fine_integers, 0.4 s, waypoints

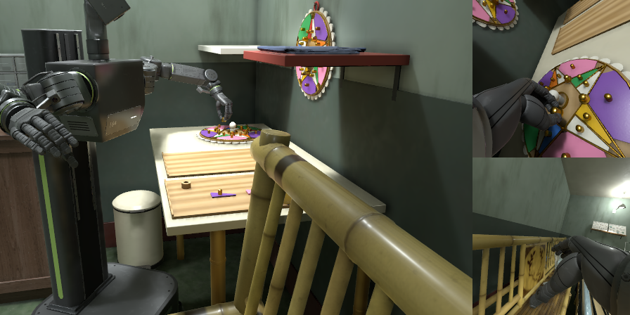R 389 -575 259, 72 1 -69, 53 -65 55, 81, tips 13 -10 103, 18 89 104, 3 90 105, -11 90 102, -24 88 86. L 232 664 79, 0 -1 -100, -95 32 -1, 10, tips 14 -27 104, 20 -50 106, 5 -50 105, -8 -35 52, -18 -34 47. Base. Camera 815 -1084 437, -27 92 -29, 96 29 1
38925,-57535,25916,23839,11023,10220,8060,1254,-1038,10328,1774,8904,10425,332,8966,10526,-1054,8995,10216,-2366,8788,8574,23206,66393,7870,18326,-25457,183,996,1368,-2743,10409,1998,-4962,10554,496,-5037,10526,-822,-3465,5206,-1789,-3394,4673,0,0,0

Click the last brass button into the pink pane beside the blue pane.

38916,-57601,25880,23866,11015,10211,8060,1252,-1034,10330,1776,8898,10428,330,8961,10529,-1056,8989,10218,-2367,8783,8577,23012,69009,5955,19365,-24787,54,0,1446,-3203,10279,1974,-4739,10477,493,-4886,10468,-834,-3390,5261,-1762,-3393,4666,-18,-3,-4
